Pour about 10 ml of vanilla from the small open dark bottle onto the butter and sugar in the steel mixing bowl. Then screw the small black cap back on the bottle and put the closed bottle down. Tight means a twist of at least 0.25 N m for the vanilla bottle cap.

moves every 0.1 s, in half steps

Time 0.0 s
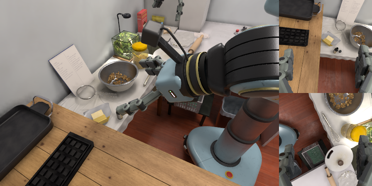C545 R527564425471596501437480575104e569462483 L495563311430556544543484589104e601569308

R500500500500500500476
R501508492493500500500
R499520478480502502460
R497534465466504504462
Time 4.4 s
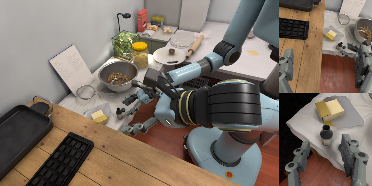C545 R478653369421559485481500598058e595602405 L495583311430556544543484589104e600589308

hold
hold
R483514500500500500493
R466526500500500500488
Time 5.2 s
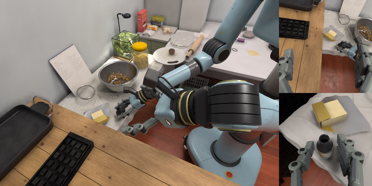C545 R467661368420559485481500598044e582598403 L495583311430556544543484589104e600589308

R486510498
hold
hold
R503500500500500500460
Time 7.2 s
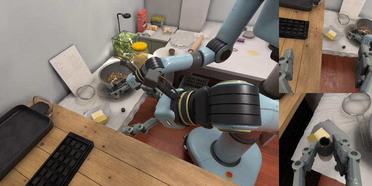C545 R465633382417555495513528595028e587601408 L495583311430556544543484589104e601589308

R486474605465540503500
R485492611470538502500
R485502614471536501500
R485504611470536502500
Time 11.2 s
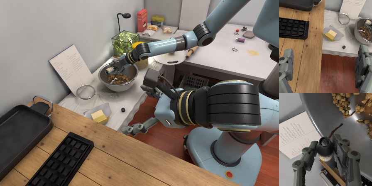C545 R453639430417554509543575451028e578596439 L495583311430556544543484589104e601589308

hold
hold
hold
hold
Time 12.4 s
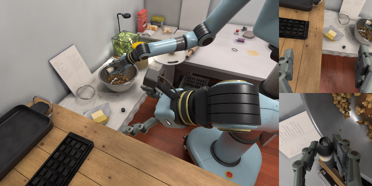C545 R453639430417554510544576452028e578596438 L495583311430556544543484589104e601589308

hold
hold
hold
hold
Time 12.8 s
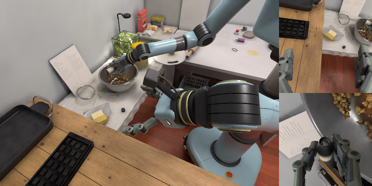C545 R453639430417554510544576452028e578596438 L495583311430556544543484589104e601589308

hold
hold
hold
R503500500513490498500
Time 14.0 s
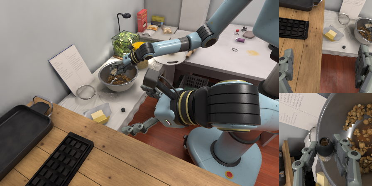C545 R459637426417555510554575538028e582598438 L495583311430556544543484589104e601589308

R545470446557462494500
R549472434557460494500
R550478425557458494500
R552486417554458494500
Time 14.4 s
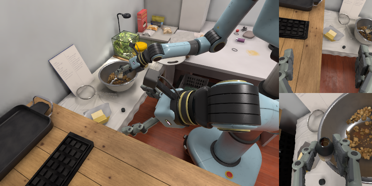C545 R469631412417555508540549577028e591602433 L495583311430556544543484589104e601589308

R553494411551456493500
R549510414551456493500
R542530424550456491500
R527562452541464493500
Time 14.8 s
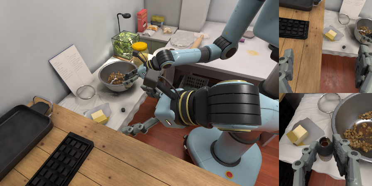C545 R478635396418557504515516598028e599604420 L495583311430556544543484589104e601589308

R511588478533472494500
R502602496525478497500
R500596500516484498500
R501576502509492499500
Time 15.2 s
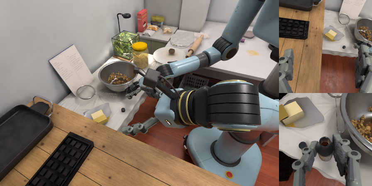C545 R479654395419558502502500600028e599604418 L495583311430556544543484589104e601589308

R503556500
R503540500
R500528500
R500514500
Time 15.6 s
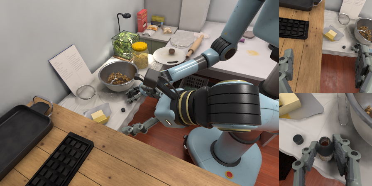C545 R479662395419558502501499600028e597604417 L495583311430556544543484589104e601589308

hold
hold
hold
hold
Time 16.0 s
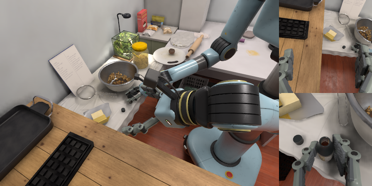C545 R479662395419558502501499600027e597604417 L495583311430556544543484589104e601589308

hold
hold
R503506500499500498520
hold
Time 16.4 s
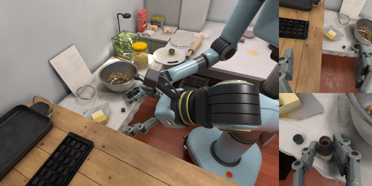C545 R479663395419559501501499600034e597604417 L495583311430556544543484589104e601589308

hold
hold
hold
hold
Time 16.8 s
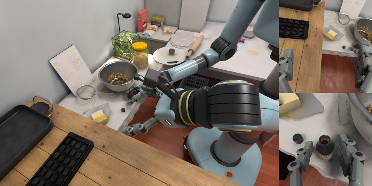C545 R479663395419559501501499600048e597604417 L495583311430556544543484589104e601589308

R506490501497502500504
R523466501490508500500
R533446499479516498500
R535438495464524491500
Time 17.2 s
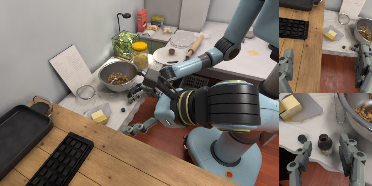C545 R484655395420560501509509599052e602605418 L495583311430556544543484589104e601589308

R525446490451534486500
R506466488440546481500
R494484487435554480500
R487490489435558477497
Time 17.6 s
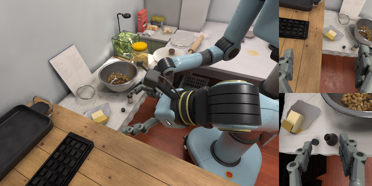C545 R485649392428570499542545579052e601605418 L495583311430556544543484589104e601589308

R489492488437560476500
R489490488438562475500
R491490487440564474500
R489488488444566473500
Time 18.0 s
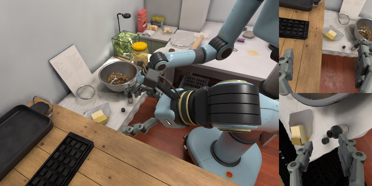C545 R482647390441580495576558529049e593603417 L495583311430556544543484589104e601589308

R489488488449568473500
R489488488452568470497
R487490485455570471500
R483494483456572470500
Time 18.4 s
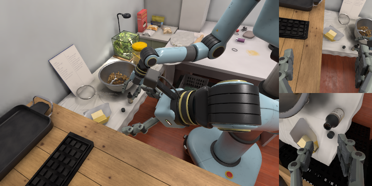C545 R480646387455589492586541470046e582600415 L495583311430556544543484589104e601589308

R481500479461574469500
R477506477462576468500
R473516472468572469495
R468528471477560467500
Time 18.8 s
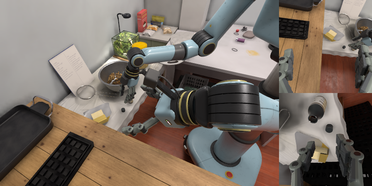C545 R475648382471595489564511424041e569593412 L495583311430556544543484589104e601589308

R472540471484544470500
R483548483490524483500
R498546494497510495500
R504526502 L503498500
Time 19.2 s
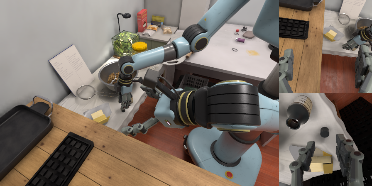C545 R472658379480597488551500414041e557584407 L495583311430556544543484589104e601589308

hold
hold
hold
R501524502500500500496
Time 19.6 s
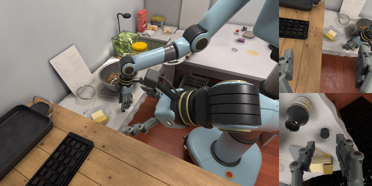C545 R472658379479597487551500414041e558584407 L495583311430556544543484589104e601589308

R501546502500500500492
R501550502
R500536500
R500518500
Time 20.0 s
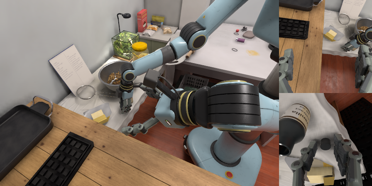C545 R472667379479597488551500414033e554581406 L495583311430556544543484589104e601589308

R503508500
hold
R501500502500500500467
hold
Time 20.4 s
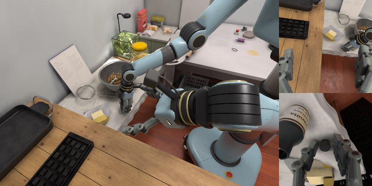C545 R472667379479597487551500414027e554581406 L495583311430556544543484589104e601589308

hold
R500500500
hold
hold
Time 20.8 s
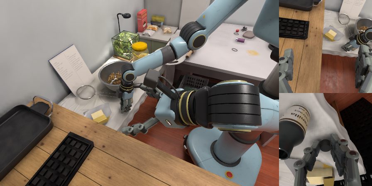C545 R472667380479597487551500414020e554581406 L495583311430556544543484589104e601589308

hold
hold
R500472500
R500442500
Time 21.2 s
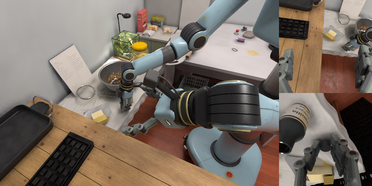C545 R471664379479597487551500414020e555582406 L495583311430556544543484589104e601589308

R501412502
R503402505
R513410522
R527430545
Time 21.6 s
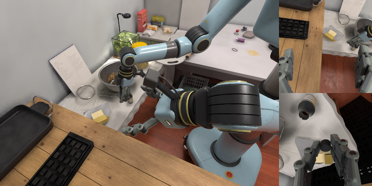C545 R473646382479597487551500414020e561587410 L495583311430556544543484589104e601589308

R540462567
R542488573
R532516556
R516526530
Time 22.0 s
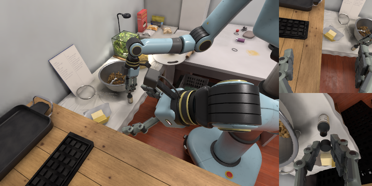C545 R480645394479597487551500414020e568593421 L495583311430556544543484589104e601589308

R508522511
hold
R501500502
hold
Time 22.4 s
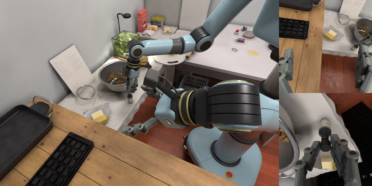C545 R481647395479597487551500414020e569593422 L495583311430556544543484589104e601589308

hold
R500500500
R500502500
R500504500
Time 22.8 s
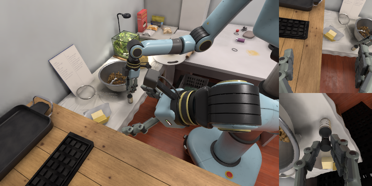C545 R480647395479597487551500414020e569593422 L495583311430556544543484589104e601589308

R501506502
hold
hold
hold
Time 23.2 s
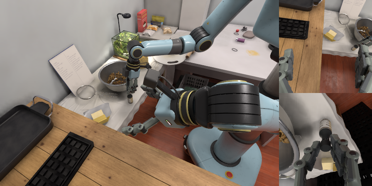C545 R481648395479597487551500414020e569593422 L495583311430556544543484589104e601589308

R500502500
R500506500
R500508497
R500508497
